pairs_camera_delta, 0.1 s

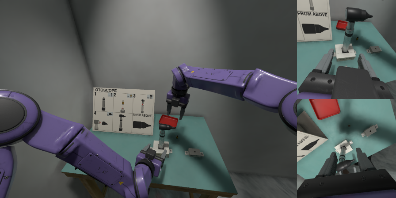R 134 78 574, -1 84 54, 87 27 -41, 54. L 37 240 529, 36 -6 93, 92 22 -33, 69. Camera 615, 0 -84 -54

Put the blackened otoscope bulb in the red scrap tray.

R: position x=+24 y=-5 z=+17 rotation rx=+0.5 ry=-25.8 rz=-17.2 | L: position x=+0 y=+0 z=+0 rotation rx=+0.0 ry=-0.1 rz=+0.0
